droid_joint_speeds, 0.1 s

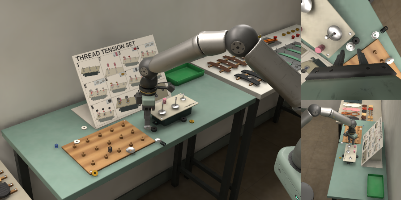R joints 26 48 -10 78 9 55 -34, 569 -326 895, 0 0 -100, 6 100 0, 39. Torso joints 516. Base. Camera 745 866 1685, -13 -85 -50, -99 13 4

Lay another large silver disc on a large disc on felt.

[0.00, 0.05, 0.01, 0.01, 0.01, -0.06, 0.00, 0.64, -0.001, 0.000, 0.000, 0.00]
